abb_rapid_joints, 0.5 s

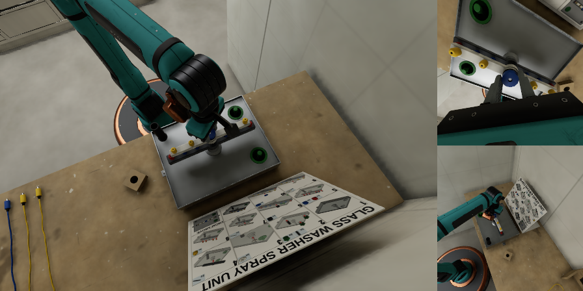R joints -30 -12 108 0 83 165, 472 240 169, 0 0 -100, 71 -71 0, 33. Camera 725 220 712, -36 6 -93, 29 95 -6
MoveAbsJ [-30.1,-11.6,108.2,0.2,83.3,165.1], vmax, fine, tool0;
g_MoveTo 32.8;

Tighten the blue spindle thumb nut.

MoveAbsJ [-30.1,-11.6,108.1,0.2,83.4,166.4], vmax, fine, tool0;
g_MoveTo 46.8;
